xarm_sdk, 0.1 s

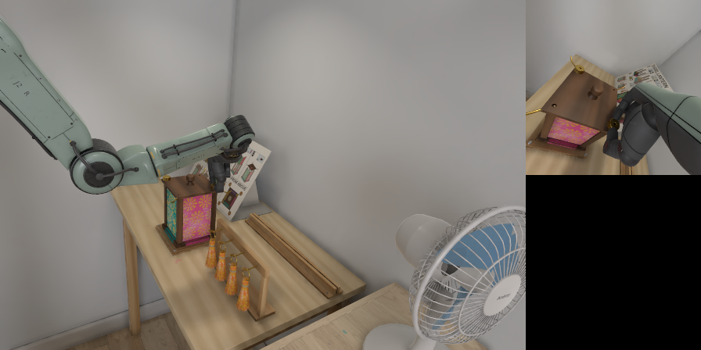R 596 225 192, 0 4 -100, 4 100 4, 8, tips 21 36 128, 24 73 131, 8 53 81, -13 49 73. Base. Camera 340 -715 660, 37 84 -39, 93 -36 10
arm.set_servo_cartesian([596.0, 224.7, 192.1, 177.5, -0.2, 177.9])
arm.set_gripper_position(57)
arm.move_thumb(21.4, 36.4, 128.3)
arm.move_index(24.0, 73.5, 130.6)
arm.move_middle(7.8, 52.9, 81.1)
arm.move_ring(-13.3, 48.7, 72.7)
base.move(0.0, 0.0, 0.0)

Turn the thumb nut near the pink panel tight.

arm.set_servo_cartesian([596.0, 223.0, 191.9, 177.6, 0.0, 160.6])
arm.set_gripper_position(0)
arm.move_thumb(22.3, 40.5, 127.0)
arm.move_index(24.9, 67.6, 128.1)
arm.move_middle(7.8, 52.9, 78.1)
arm.move_ring(-13.3, 49.8, 69.7)
